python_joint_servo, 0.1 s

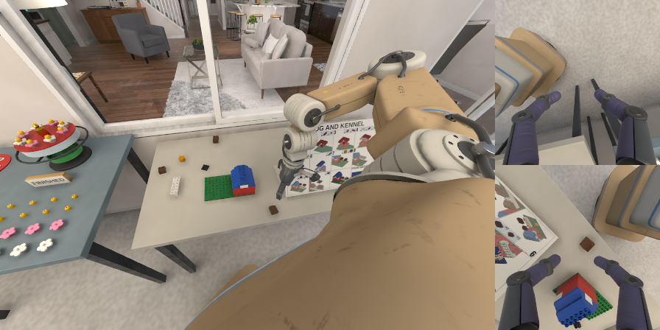R joints 102 70 -119 137 -75 -11 51, 237 -377 137, 0 -1 -100, -24 97 -1, 51, tips 0 -34 146, 0 33 146. L joints 99 58 -115 129 -73 -9 22, 277 343 132, -1 0 -100, 73 68 0, 51, tips 0 34 146, 0 -33 146. Torso joints 497. Base. Head -42 48. Camera 80 -51 644, 49 -45 -75, -67 -74 0
right.servo_j([1.786, 1.221, -2.079, 2.391, -1.305, -0.197, 0.887])
right.gripper.move(0.051)
right.move_thumb(0.000, -0.034, 0.146)
right.move_index(0.000, 0.033, 0.146)
left.servo_j([1.719, 1.021, -2.004, 2.260, -1.278, -0.150, 0.386])
left.gripper.move(0.051)
left.move_thumb(0.000, 0.034, 0.146)
left.move_index(0.000, -0.033, 0.146)
torso.move(0.497)
base.move(0.000, 0.000, 0.000)
head.move(-0.734, 0.839)

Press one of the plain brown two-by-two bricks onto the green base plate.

right.servo_j([1.786, 1.222, -2.079, 2.390, -1.305, -0.197, 0.884])
right.gripper.move(0.052)
left.servo_j([1.720, 1.020, -2.004, 2.263, -1.278, -0.152, 0.389])
left.gripper.move(0.052)
left.move_thumb(0.000, 0.034, 0.145)
base.move(0.004, 0.007, -0.021)
